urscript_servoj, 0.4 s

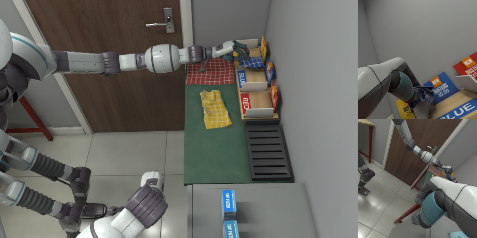R joints 78 59 -40 112 103 -83 -45, 613 -240 190, 1 0 -100, 0 100 0, 36, tips 21 30 153, 30 86 154, 6 86 155. L joints 61 40 -18 66 2 5 41, 994 535 118, 87 0 -50, -50 1 -87, 0, tips 18 -45 154, 26 -64 155, 6 -62 155. Torso joints 424. Base. Camera 781 -648 1125, -8 62 -78, 100 3 -8
servoj([1.3633, 1.0265, -0.7003, 1.9502, 1.7932, -1.4569, -0.7873]) # right
rq_move(178) # right
set_thumb([0.021, 0.030, 0.153]) # right
set_index([0.030, 0.086, 0.154]) # right
set_middle([0.006, 0.086, 0.155]) # right
servoj([1.0622, 0.7008, -0.3058, 1.1567, 0.0270, 0.0830, 0.7197]) # left
rq_move(255) # left
set_thumb([0.018, -0.045, 0.154]) # left
set_index([0.026, -0.064, 0.155]) # left
set_middle([0.006, -0.062, 0.155]) # left
set_torso([0.424])
set_base([0.000, 0.000, 0.0000])

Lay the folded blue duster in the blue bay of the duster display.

servoj([1.0507, 0.6816, -0.2988, 1.1836, 0.0190, 0.0485, 0.7063]) # left
set_thumb([0.024, -0.072, 0.143]) # left
set_index([0.029, -0.044, 0.147]) # left
set_middle([0.006, -0.054, 0.150]) # left
